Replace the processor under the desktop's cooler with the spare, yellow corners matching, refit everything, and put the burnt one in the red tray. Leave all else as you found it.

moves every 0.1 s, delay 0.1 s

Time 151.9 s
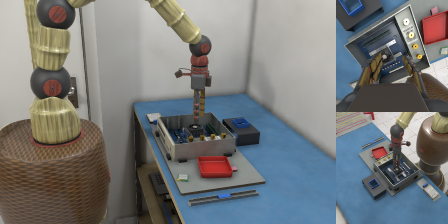C523 R532638572500600500487500401067e457500542

R497516518500471500500
R497519512500481500500
R498516505501491500500
R498507501501497500500
hold
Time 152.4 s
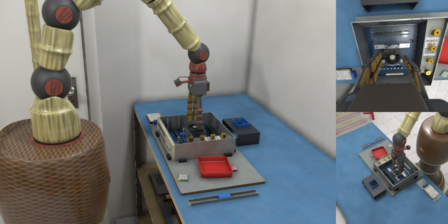C523 R531647580500600500525500403067e462504548

hold
hold
R500508499
R500517498500500499500
R499519498
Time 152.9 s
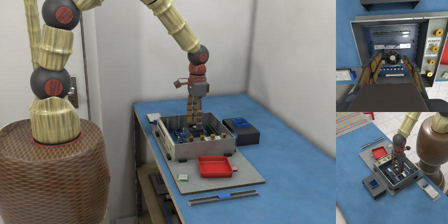C523 R531650580500600500524500403067e463505548

R499514499500500499481
R498510499
R498506499
R499502499
hold
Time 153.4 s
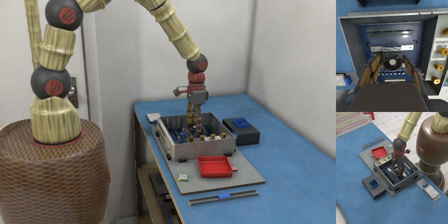C523 R531657580501600500525500403064e466509550

hold
hold
hold
hold
R500495498500500500504
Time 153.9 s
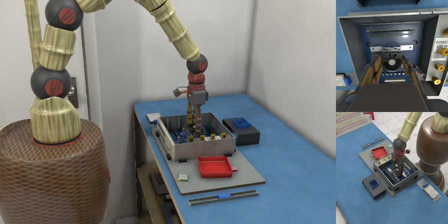C523 R531657580501600500525500403055e466509550

R500492498
R499488499
R498486499
R499482499
R500478500
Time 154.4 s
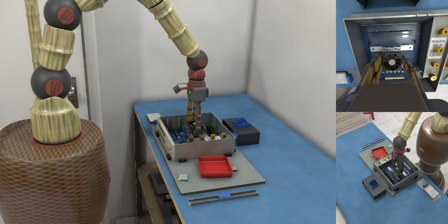C523 R531652580501600500525500403055e464507549

R501467503
R502459509
R504456521
R507461534
R510471545
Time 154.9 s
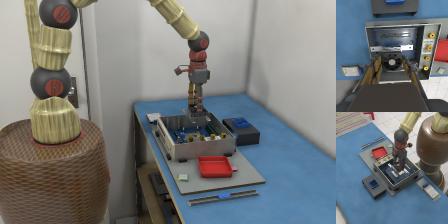C523 R532634586501600500524500403055e457501548

R512482550
R512491552
R512497552
R511504551
R510511550
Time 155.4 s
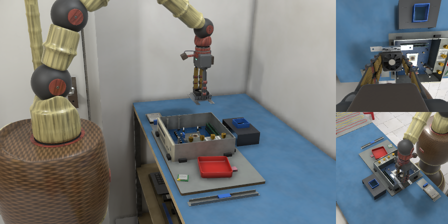C523 R539629614500600499525499403055e462506560

R509523545
R508533538
R506542527
R504545517
R501541507
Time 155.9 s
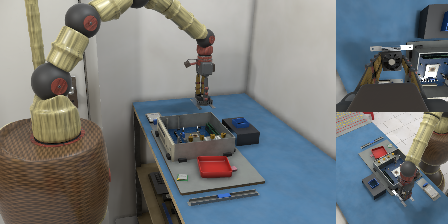C523 R543646636500600499525499403055e471522576

R500531501
R499515498
R499503498
R499497499
hold
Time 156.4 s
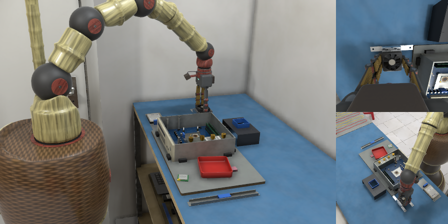C523 R544657637501600500525500403055e475530580

hold
hold
R499504498
R499510498
R499512498
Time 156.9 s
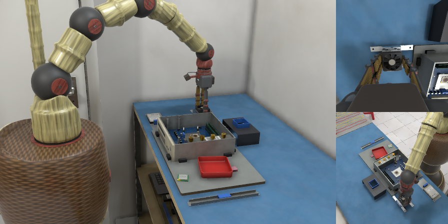C523 R543659637501600500525500403055e475531580

R500507499
R499505499
R499504499
hold
hold
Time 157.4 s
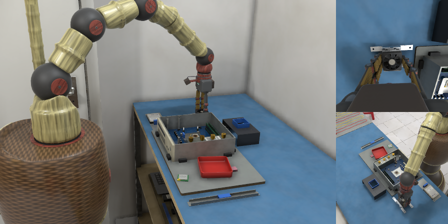C523 R544663637501600500525500403055e476533581

R499498499
hold
hold
hold
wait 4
R499498499500500500513
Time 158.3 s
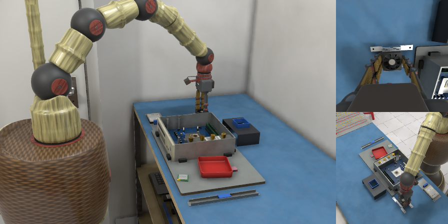C523 R544663637501600500525500403055e476533581

hold
hold
hold
hold
hold
R499496498
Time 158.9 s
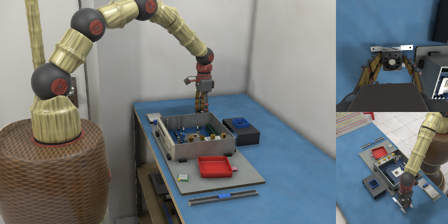C523 R544663637501600500525500403068e476533581

R499492498
R499487499
R499480499
R499473498501501500460
R497466493501504500460
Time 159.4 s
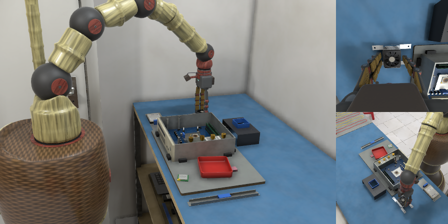C523 R544657637501600500524500403068e475531580

R494463485500509500460
R489465474500519500500
R484472463500527501460
R481480457500532501460
R481487454500534501500
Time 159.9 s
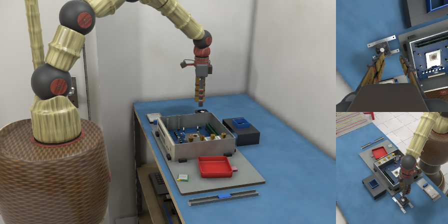C523 R538641625501600501493501400045e468516571

R480493452499535501500
R480497452499535501500
R480499453499535500500
R480501452499535500500
R479505452500535501500
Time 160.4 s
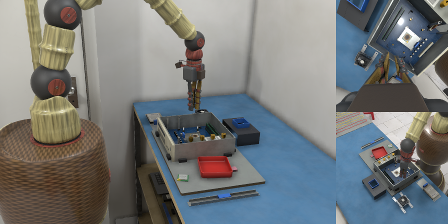C523 R528639600502600501433502426017e459504556

R480509454500534501500
R483516459499530500500
R486522466499525500500
R490525478500516500500
R495521488500508500500
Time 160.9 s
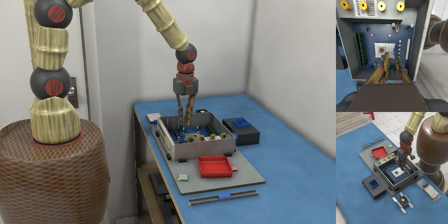C523 R520648578501600501404501471017e455501547

R497512495
hold
hold
R499497499
hold
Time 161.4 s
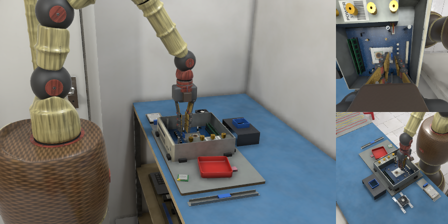C523 R519653577501600500403501475017e457503547

hold
R500499499
R500499500
hold
R500498499
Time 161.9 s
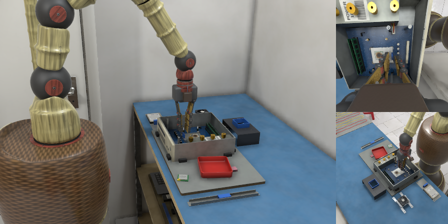C523 R519653577501600500403501475017e457503547

hold
hold
R499502499
R499509499
R499512499
R499510499
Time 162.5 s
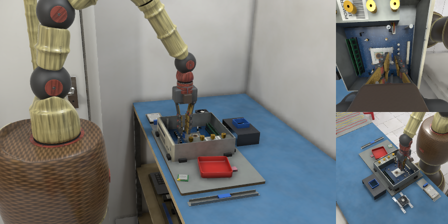C523 R519656577501600500403501475017e458504547

R499505498500501500500
R499501498
R499499499500500500500
R499498499500500500482
hold
hold
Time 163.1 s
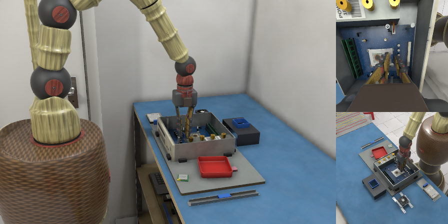C523 R519658577501600500403501476017e460506548

hold
hold
hold
hold
hold
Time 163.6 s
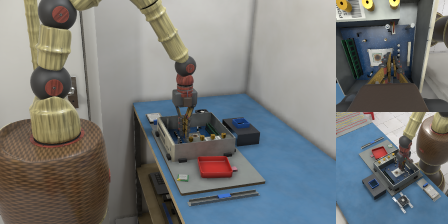C523 R519658577501600500403501476004e460506548

hold
hold
hold
hold
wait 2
R500495499
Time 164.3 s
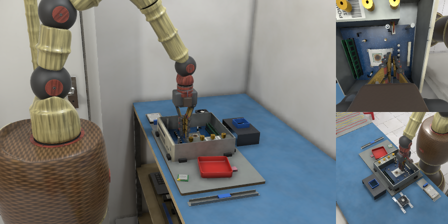C523 R519658577501600500403500476004e460506548

R500491499
R500487499
R499483500
R498474503
R497466509
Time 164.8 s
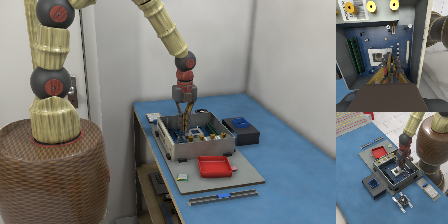C523 R519652577501600500403501476004e458504547

R496465521
R494471533
R493481543
R492490547
R492496548
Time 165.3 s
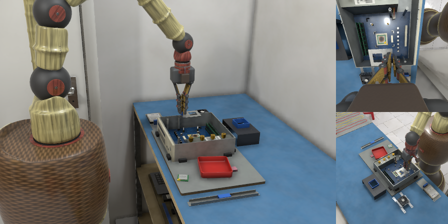C523 R516639593501600499403501476003e450499550

R492500546
R492511542
R493523536
R495536526
R497543515
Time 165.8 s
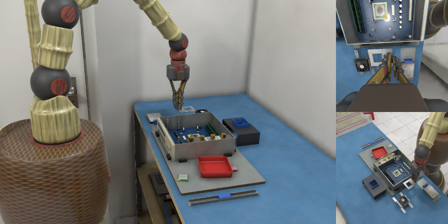C523 R513645617500600499403500476004e453505563

R498542506
R498535501
R499523499
R499514498
R499505499
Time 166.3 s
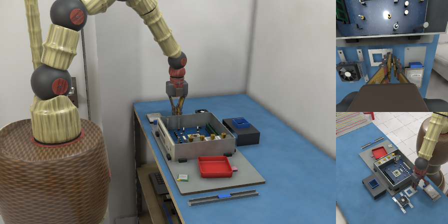C523 R512664620500600500403500476004e460516572

R499501498
hold
hold
R499498499
hold
hold
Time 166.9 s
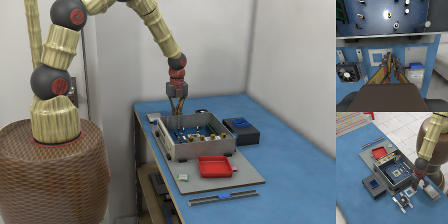C523 R512665620501600500403501476003e460517573

hold
R500499499500500500511
hold
hold
hold
hold
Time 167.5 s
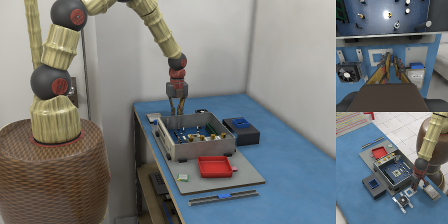C523 R513665620500600500403500476015e460517573

hold
R498497498
R499492498
R499485498500500500518
R500472496500497500500
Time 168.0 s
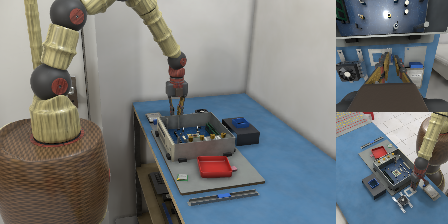C523 R512663620501600500403501476017e460516572

R501461494500494500500
R506456486500485500500
R510458475500474500500
R514467468500466500500
R516479465500462500500
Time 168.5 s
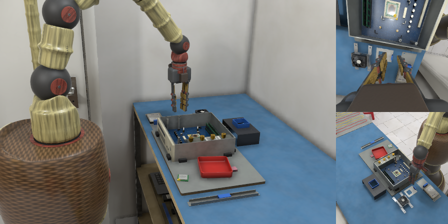C523 R516643613501600501414501449035e454506563

R516490464499461501500
R516495465499461500500
R515499465499461500500
R514502464499461500500
R515510464499460500500
